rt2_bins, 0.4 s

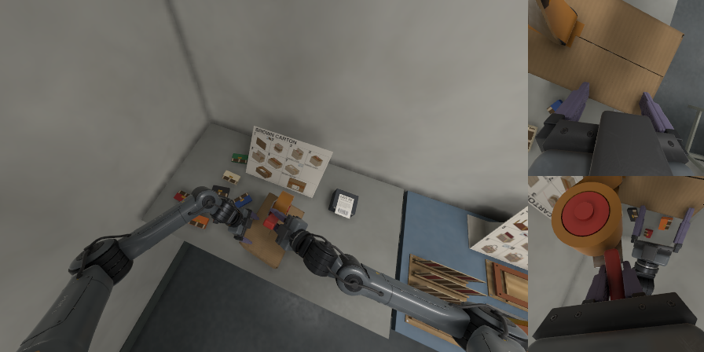R 396 -29 392, 66 56 -51, -75 43 -51, 26. L 388 51 211, -13 -44 -89, -96 27 0, 93. Base. Head 0 63. Camera 223 0 1034, 45 0 -89, 0 -100 0

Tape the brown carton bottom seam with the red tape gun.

0 79 157 120 117 109 126 227 128 128 125 128 127 128 0 128 128 128 128 128
